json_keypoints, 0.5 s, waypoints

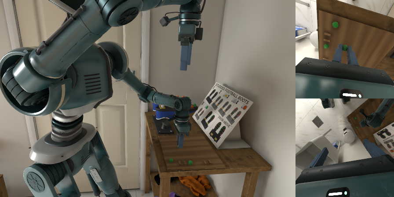R 413 52 487, 0 0 -100, 0 100 0, 110. L 400 233 72, 1 0 -100, -39 92 -1, 17. Base. Camera 475 -613 583, -26 91 -32, 96 28 2
{"right": {"points": [413.4, 52.1, 607.1, 413.3, -12.9, 487.1, 413.3, 117.1, 487.1]}, "left": {"points": [398.6, 234.0, 191.7, 392.6, 250.3, 71.6, 406.9, 216.5, 71.8]}, "base": [0.0, 0.0, 0.000]}

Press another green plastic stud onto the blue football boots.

{"right": {"points": [413.1, 52.5, 607.0, 413.1, -12.5, 487.0, 413.1, 117.5, 487.0]}, "left": {"points": [401.1, 395.6, 293.3, 398.0, 404.4, 173.3, 405.8, 385.9, 173.4]}, "base": [-0.1, -0.1, 0.000]}
